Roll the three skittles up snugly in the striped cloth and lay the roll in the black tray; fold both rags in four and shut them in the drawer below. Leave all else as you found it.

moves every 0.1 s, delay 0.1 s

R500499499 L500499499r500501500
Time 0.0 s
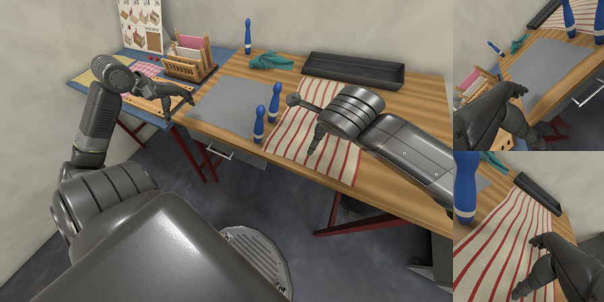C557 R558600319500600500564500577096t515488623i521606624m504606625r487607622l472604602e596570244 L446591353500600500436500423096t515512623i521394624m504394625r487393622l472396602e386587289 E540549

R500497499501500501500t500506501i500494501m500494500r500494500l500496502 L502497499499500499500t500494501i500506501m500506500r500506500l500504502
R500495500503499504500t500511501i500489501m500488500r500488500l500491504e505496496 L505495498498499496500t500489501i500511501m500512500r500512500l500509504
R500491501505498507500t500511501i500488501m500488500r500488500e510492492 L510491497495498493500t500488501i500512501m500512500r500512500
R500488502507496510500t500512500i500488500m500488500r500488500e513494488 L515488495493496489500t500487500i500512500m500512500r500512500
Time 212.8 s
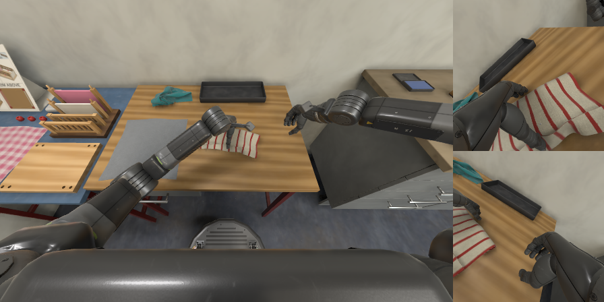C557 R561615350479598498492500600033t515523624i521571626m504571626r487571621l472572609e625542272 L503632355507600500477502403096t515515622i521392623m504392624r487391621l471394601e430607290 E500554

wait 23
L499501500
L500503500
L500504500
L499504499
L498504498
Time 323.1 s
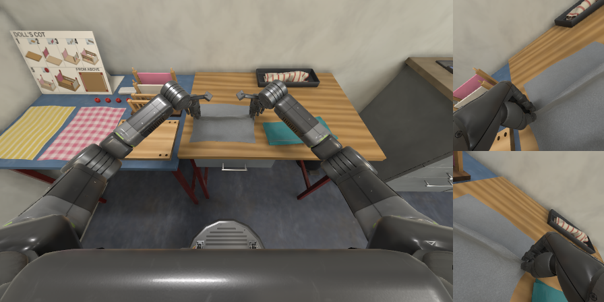C557 R529625381492600504501497600000t516538626i521551626m503549626r488547622l473549609e582594295 L465625380508600504499504400000t515465625i521451625m504451626r487453622l473452609e409591295 E500554

hold
hold
hold
R500494500e502495503 L500494500
R501488501501500500500 L500489501
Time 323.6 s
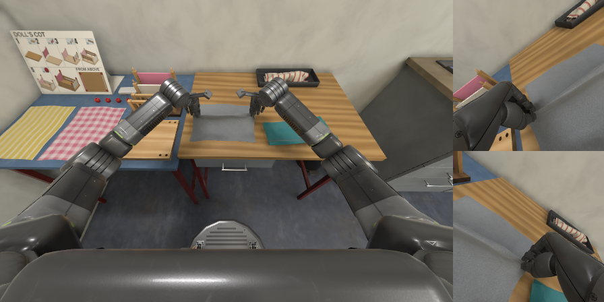C557 R529624381492600503501497600000t516538626i521551626m503549626r488547622l473549609e582594295 L465624381508600504499504400000t515465625i521451625m504451626r487453622l473452609e409590295 E500554

R501480502 L501481503501500500500
R500476503502500500500 L501476504502500500500
R500471504 L500471505
R500470503502500500500 L499469505502500500500
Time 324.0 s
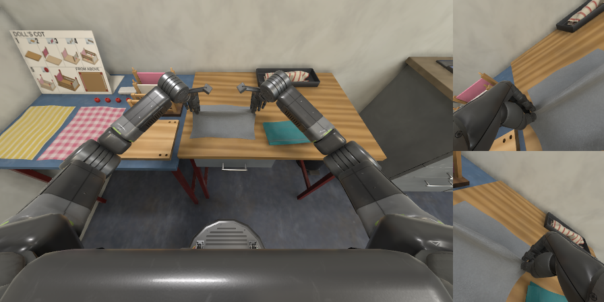C557 R529617382492600505501495600000t516538626i521551626m503549626r488547622l473549609e582590297 L465618382508600505500505400000t515465625i521451625m504451626r487453622l473452609e409588297 E500554

R500468504502500500500 L500468505502500500500
R500468504502500500500 L500468505502500500500
R501468504502500500500 L500468505502500500500
R501469504502500500500 L500469505502500500500
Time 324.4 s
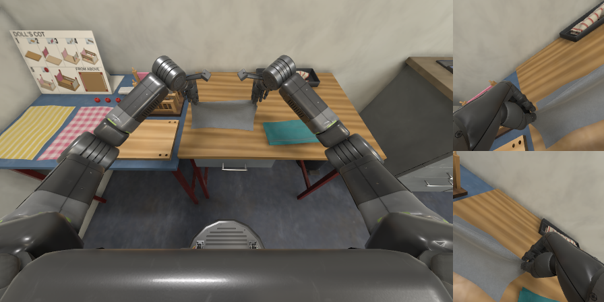C557 R529606384492599507501493600000t516538626i521551626m503549626r488547622l473549609e582586300 L465606384508599507500507400000t515465625i521451625m504451626r487453622l473452609e410583300 E500554

R501471504502500500500 L500471505502500500500
R500475503 L500475504502500500500
R500482502501500500500 L500481503
R500488500 L500488501
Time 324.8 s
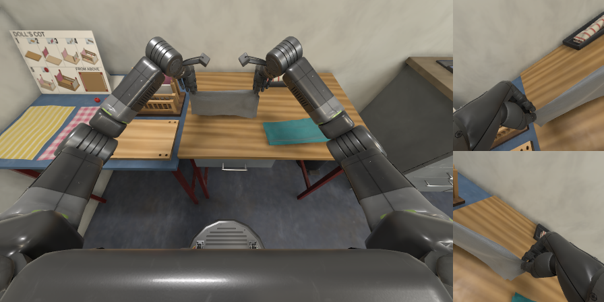C557 R529595386492599510501490600000t516538626i521551626m503548626r488547622l473549609e581581303 L465595386508599510500510400000t515465625i521451625m504451626r487453622l473452609e411578303 E500554

R500493499501500500500 L499493500
R500496499
hold
L500499499
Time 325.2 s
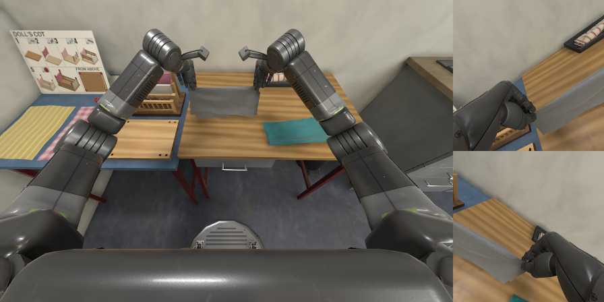C557 R529592387492599510501490599000t516538626i521551626m503548626r488547622l473549609e581580303 L465592387508599510500510401000t515465625i521451625m504451626r487453622l473452609e411577303 E500554

hold
hold
hold
hold
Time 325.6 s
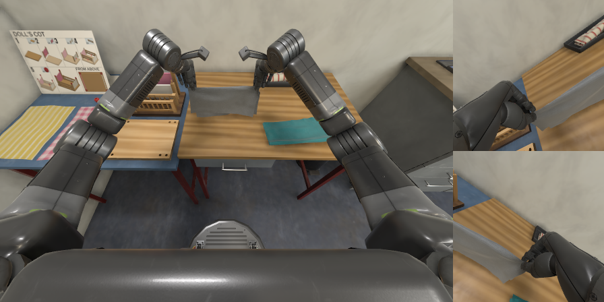C557 R529592387492599511501489599000t516538626i521551626m503548626r488547622l473549609e581580303 L465592387508599510500510401000t515465625i521451625m504451626r487453622l473452609e411577303 E500554

hold
hold
hold
hold
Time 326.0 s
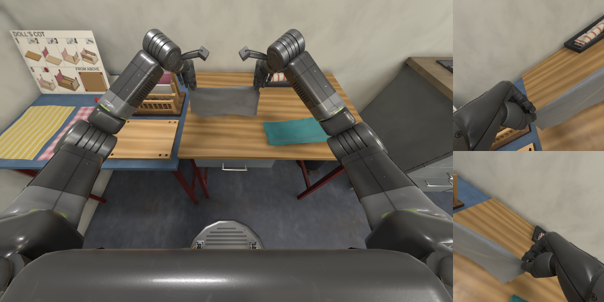C557 R529592387492599511501489599000t516538626i521551626m503548626r488547622l473549609e581580303 L465592387508599510500510401000t515465625i521451625m504451626r487453622l473452609e411577303 E500554

hold
hold
hold
hold
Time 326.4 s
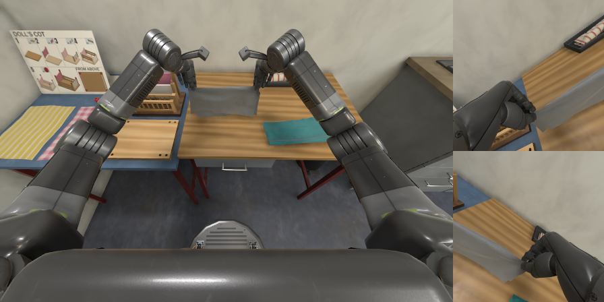C557 R529592387492599511501489599000t516538626i521551626m503548626r488547622l473549609e581580303 L465592387508599510500510401000t515465625i521451625m504451626r487453622l473452609e411577303 E500554

hold
hold
hold
hold
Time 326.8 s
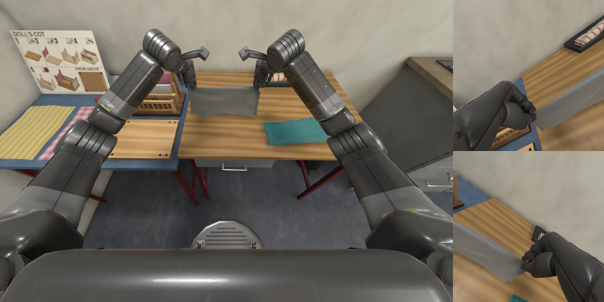C557 R529592387492599511501489599000t516538626i521551626m503548626r488547622l473549609e581580303 L465592387508599510500510401000t515465625i521451625m504451626r487453622l473452609e411577303 E500554

R501501495 L500501495501500501500
R501503491501500500500 L501503491
R502507486 L501507486501500500500e491506493
R502509483502500500500 L502509483502500500500
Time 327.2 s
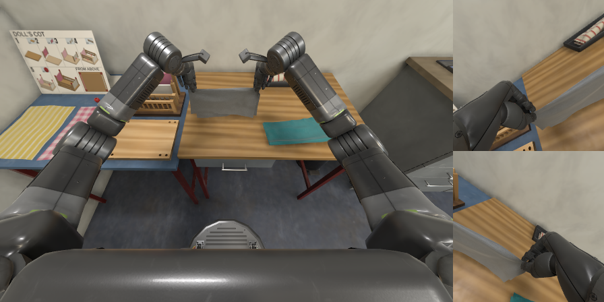C557 R529593385492599511501489599000t516538626i521551626m503548626r488547622l473549609e582581302 L465594385507599511500511401000t515465625i521451625m504451626r487453622l473452609e411578303 E500554

R502512481502500500500e514511488 L501512481503500500500
R501514480503500500500 L501514480503500500500
R502516480503500500500 L501515480503500500500
R501516480503500500500 L501516480503500500500
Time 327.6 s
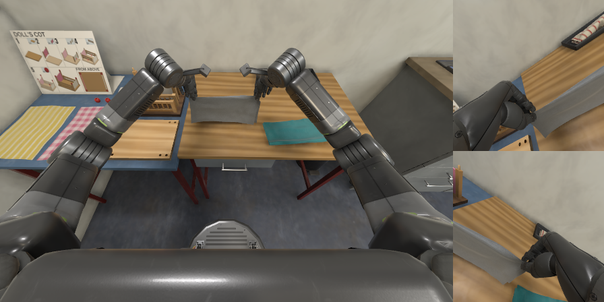C557 R530599378492599514501486599000t516538626i521551626m503548626r488547622l473549609e586585298 L466599379508599515500515401000t515465625i521451625m504451626r487453622l473452609e406582299 E500554

R501517481503500500500 L501517481
R501517481503500500500 L501518481502500500500
R501518481503499500500 L501518481503501500500
R501518482 L501518481503501500500
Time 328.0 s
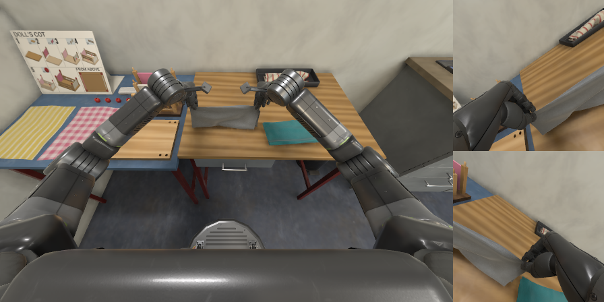C557 R530605371492598518501482598000t516538626i521551626m503548626r488547622l473549609e591591292 L466606372508598518500518402000t515466625i521451625m504451626r487453622l473452609e403587294 E500554

R501519482502500500500 L500518482503500500500
R500518482503500500500 L500518482503500500500
R501518481503500500500 L500518482503500500500
R501517481503500500500 L501518481503500500500
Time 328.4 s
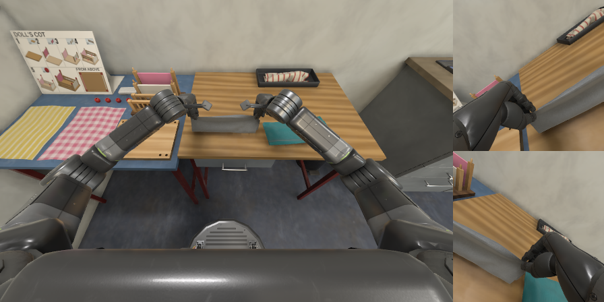C557 R530613365492597522500478598000t516538626i521551626m503548626r488547622l473549609e594596286 L466613365508597522499522402000t515466625i521451625m504451626r487453622l473452609e399593288 E500554

R501517481503500500500 L501518481503500500500
R501517481503500500500 L500517481503500500500e492508485
R501518481503500500500 L500517481503500500500
R500517481503500500500e508508483 L500517481503500500500
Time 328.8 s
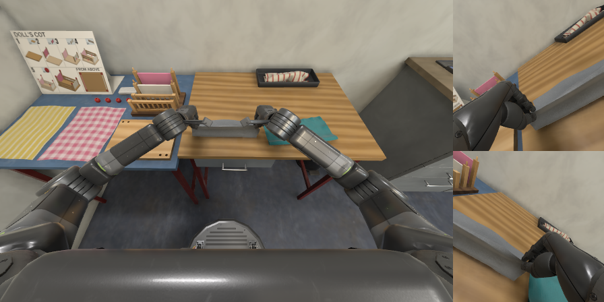C557 R530620358492596526500474597000t516538626i521551626m503548626r488547622l473549609e597601279 L466620359508596526499526403000t515466625i521451625m504451626r487453622l473452609e397597282 E500554

R501517481503500500500e508507483 L501517480503500500500
R501517480503500500500e508507482 L501516480503500500500
R501517480503500500500 L501516480503500500500
R500516480504500500500 L500516481503500500500
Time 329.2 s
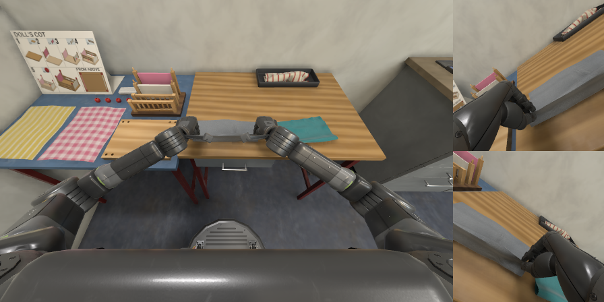C557 R531627351492595530500470595000t516538626i521551626m503548626r488547622l473549609e600604272 L467627352508595530499530405000t515466625i521451625m504451626r487453622l473452609e394600276 E500554

R500515482 L500516483503500500500
R500513485503500500500 L500513485503500500500
R501509490 L500509489
R500506493 L500506492501500500500
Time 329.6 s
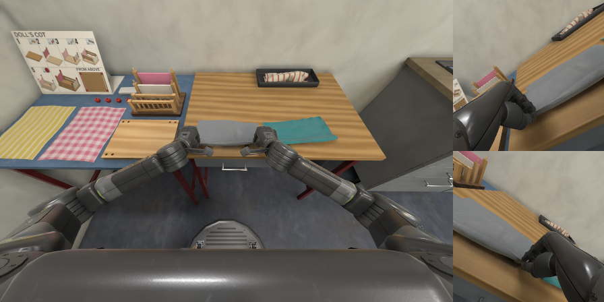C557 R531632345492594534501466594000t516538626i521551626m503548626r488547622l473549609e602607266 L467632346508594534499534406000t515466625i521451625m504451626r487453622l473452609e393604270 E500554

hold
R500501498 L500501498
hold
hold
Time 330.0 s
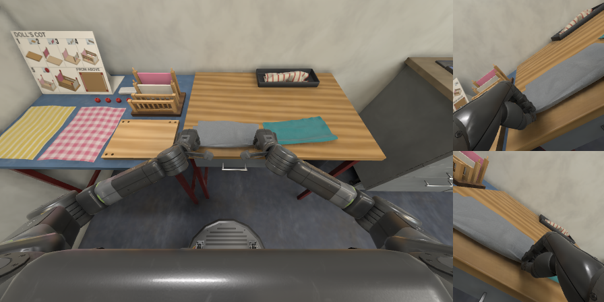C557 R531634344492594534501466594000t516538626i521551626m503548626r488547622l473549609e602608264 L467634344508594534499534406000t515466625i521451625m504451626r487453622l473452609e392605268 E500554

hold
hold
hold
R501499501 L499499501
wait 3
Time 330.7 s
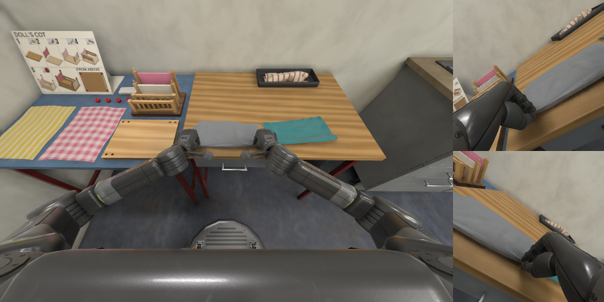C557 R531634344492594534501466594000t516538626i521551626m503548626r488547622l473549609e602608264 L467634344508594534499534406000t515466625i521451625m504451626r487453622l473452609e392605268 E500554

L500499499499500500500l500499500
R500498499499500500500t500511496i500499499m501503499r499507501l498507502 L500498499498500500500t501489496i500500499m500497499r499493501l499494501
R500497498498500500500t499493499i500514501m500518502r499516501l496518502 L500497498498500500500t500505499i500485502m500482501r499480502l497482502
R500496498497500500500t499480499i500524500m500528502r499525501l500527500 L500497498498500500500t500516499i500476501m500472502r499471501l499475500
R500497498497500500500t500477499i499522499m501523500r500524500l501519499 L500497498497500500500t500519500i499475499m500479500r500482499l500479499
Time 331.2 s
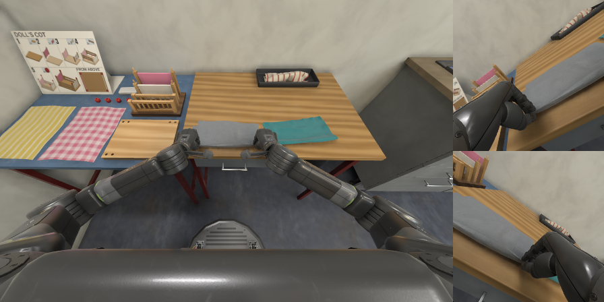C557 R531633344492594533501467594000t515539625i522554627m504554626r487554623l471556611e602607264 L467633344508594532499533405002t515464624i521448626m504446625r487445623l471444611e392604268 E500554

R500497498497500500500t500485500m501511498r501513499 L500497498497500500500m500489499r502493498l502488498
R500497498497500500500i500506499m500503498r501506498l501506499 L500497498497500500500t500505500i500493499r501496498l501494499
R500497498497500500500t500499500 L500497498498500500500
R500497498i500501500l501503500 L500496498497500500500
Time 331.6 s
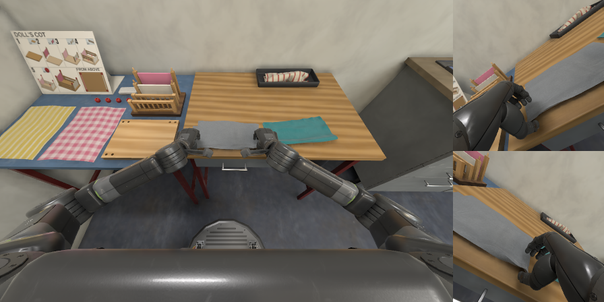C557 R531632343492595529501471596044t515517625i521576626m504576625r487576622l472576609e602607265 L466632343508595529499529404043t515482624i521424625m504424626r488426622l472423609e392604269 E500554

R500497498498500500500 L500497498r500499500
R500497498497500500500 L500497498497500500500
R500496498497500500500 L500497498497500500500
R500493498497500500500 L501493500496500500500
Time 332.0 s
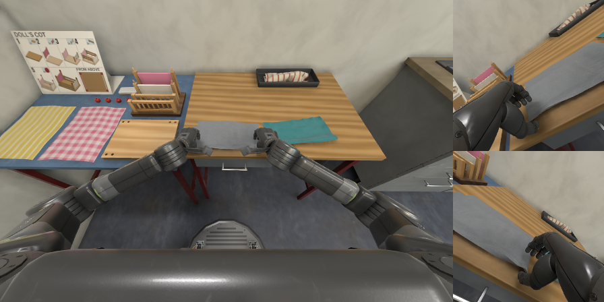C557 R531632342492596526501474597044t515517624i521577626m504576625r487577621l472579609e602606266 L466632343508596526499526403044t515483624i521424625m504424626r487423621l472422609e392603270 E500554

R500489500497500500500 L502488503495500500500
R501483503495500500500 L504483507493500500500e506490520
R502479506493500500500 L505481511490500500500
R504478508493500500500e499486520 L506485515488500500500
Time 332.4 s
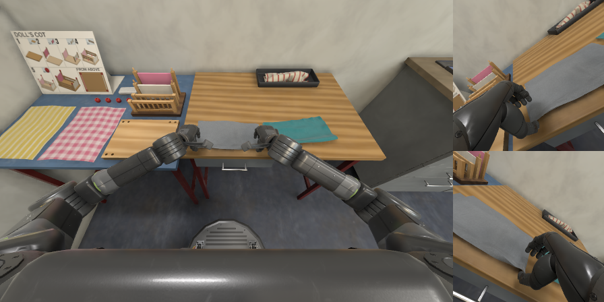C557 R531628342492597521501479598044t515517624i521577626m504576625r487577621l473579609e602605269 L467628343508598519500519402044t515483624i521424625m504424626r487423621l472422609e394601274 E500554

R505479510493500500500 L507489519487500500500
R507481514494500500500 L508496522487500500500
R508483517495500500500 L508498524487500500500
R509487518496500500500 L508502524488500500500
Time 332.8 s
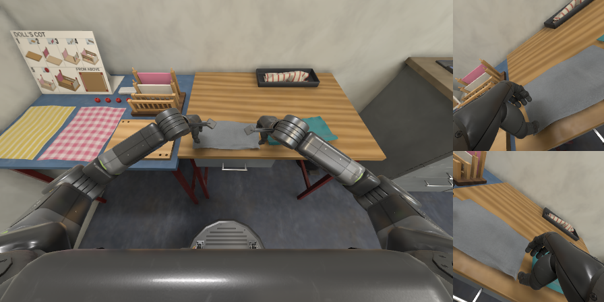C557 R533620346492599512501488599044t515517624i521577626m504576625r487577621l473579609e601600276 L470624349508600503499503400044t515483624i521424625m504424626r487423621l472422609e400597284 E500554

R509490518 L507503522490500500500
R507493514498500500500 L505504517493500500500
R505495510 L503503512495500500500
hold
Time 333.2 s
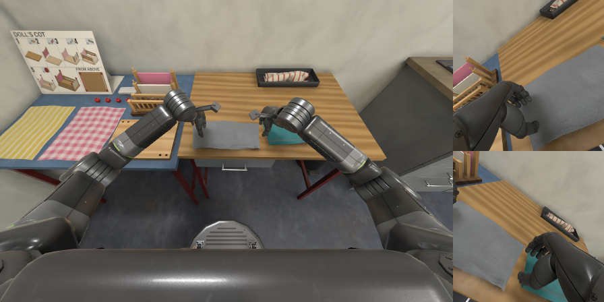C557 R536616352492599508501492600044t515517624i521577626m504576625r487577621l473579609e601596280 L472625357508599488499488401044t515483624i521424625m504424626r487423621l472422609e407595292 E500554

R501499501 L500500502
hold
hold
R500499499
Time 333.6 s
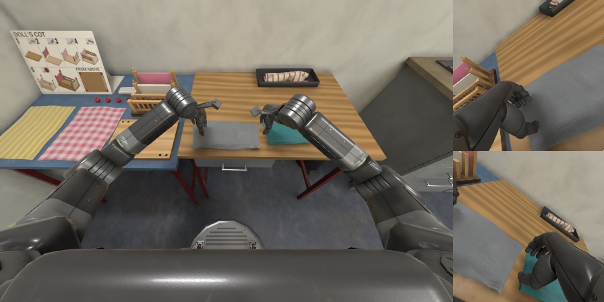C557 R537616354492599507501493600044t515517624i521577626m504576625r487577621l473579609e601596281 L473626359508599486499486401044t515483624i521424625m504424626r487423621l472422609e409594293 E500554

hold
hold
R499499498
hold
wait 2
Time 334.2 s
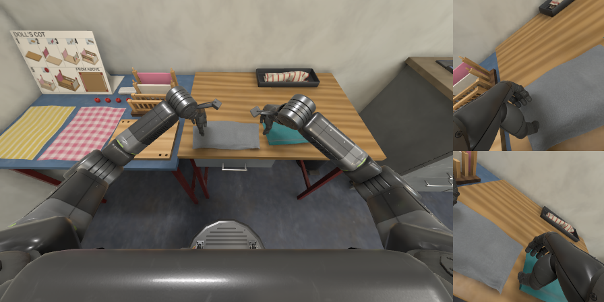C557 R537616353492599507501493600044t515517624i521577626m504576625r487577621l473579609e601596280 L473626359508599486499486401044t515483624i521424625m504424626r487423621l472422609e409594293 E500554

R500498499 L500502500
L501505501
L502509501
L503512501
L502513500
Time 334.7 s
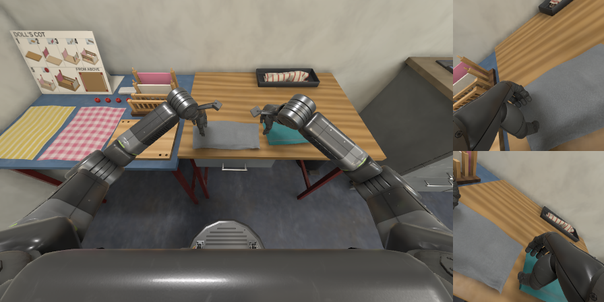C557 R537616353492599507501493600044t515517624i521577626m504576625r487577621l473579609e601596281 L473628360508599486499486401044t515483624i521424625m504424626r487423621l472422609e410595293 E500554

L501513500
L500509499
L500506499
hold
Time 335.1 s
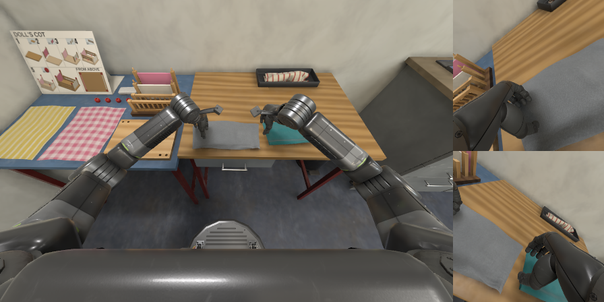C557 R537616353492599507501493600044t515517624i521577626m504576625r487577621l473579609e601596280 L474633360508599486499486401044t515483624i521424625m504424626r487423621l472422609e410597292 E500554

hold
L498499497
L496499494
L495499493
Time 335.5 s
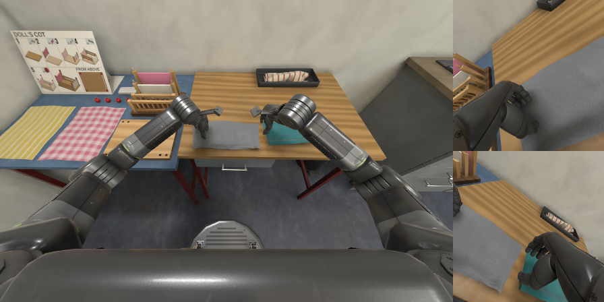C557 R537616353492599507501493600044t515517624i521577626m504576625r487577621l473579609e601596280 L474634360508599486499486401044t515483624i521424625m504424626r487423621l472422609e410597291 E500554

L495499492
L496499492
L496499492
L496499493
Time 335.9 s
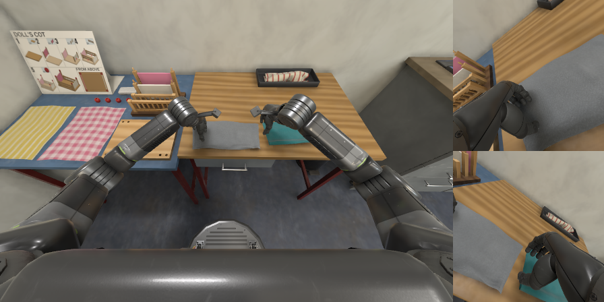C557 R537616353492599507501493600044t515517624i521577626m504576625r487577621l473579609e601596281 L472634357508599486499486401044t515483624i521424625m504424626r487423621l472422609e408598289 E500554

L495499493
L495499492
L495499492
L496499492
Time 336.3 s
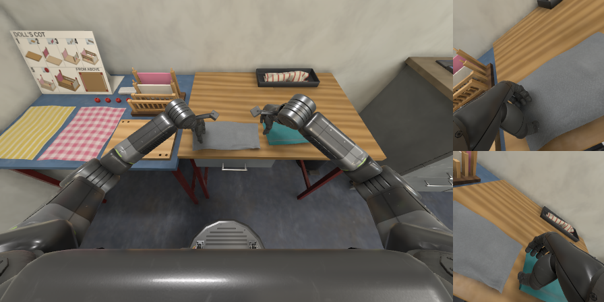C557 R537616353492599507501493600044t515517624i521577626m504576625r487577621l473579609e601596281 L470634355508599486499486401044t515483624i521424625m504424626r487423621l472422609e406598288 E500554

L496499493
hold
hold
hold
